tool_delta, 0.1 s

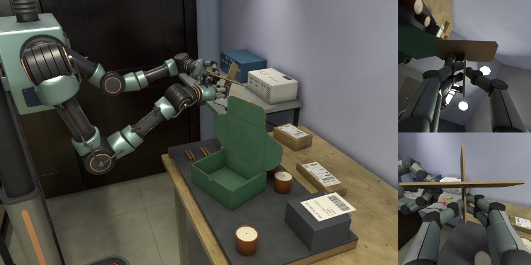R 80 438 1172, 68 15 71, 72 3 -70, 0, tips 0 -8 145, 12 7 146, -12 6 146. L 52 406 1226, 58 1 -81, 38 -88 27, 0, tips 0 8 144, 12 -7 145, -12 -7 145. Base. Camera 772, -1 47 88, 100 3 0

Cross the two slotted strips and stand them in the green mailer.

R498505509497499499500t500522488i500481490m500482491 L509501505500507499500t500480489i500517491m500513495 B500500500
